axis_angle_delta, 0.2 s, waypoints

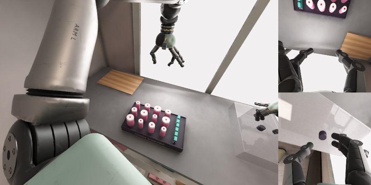R 724 -234 124, 19 -9 -98, 68 73 6, 50, tips 0 -41 145, 23 27 147, 0 27 147, -23 101 130. L 607 307 300, 0 0 -100, -38 93 0, 60, tips 0 39 145, 23 -102 129, 0 -38 147, -23 -103 129. Base. Head 40 44. Camera 120 54 589, 55 47 -69, 65 -76 0

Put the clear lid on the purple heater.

right position: 0.3 0.0 0.1; rotation: -0.19 -0.98 0.10 0.4; gripper: 3.9; thumb: 0.0 1.1 0.0; index: 0.0 -0.2 0.0; middle: 0.0 -0.2 0.0; ring: 0.0 0.2 -0.1
left position: 0.0 -0.1 0.1; rotation: 0.25 0.97 0.07 0.6; gripper: 6.0; thumb: 0.0 0.0 0.0; index: 0.0 0.0 0.0; middle: 0.0 0.0 0.0; ring: 0.0 0.0 0.0
base: 0.0 0.0 0.0
head: -0.5 0.1
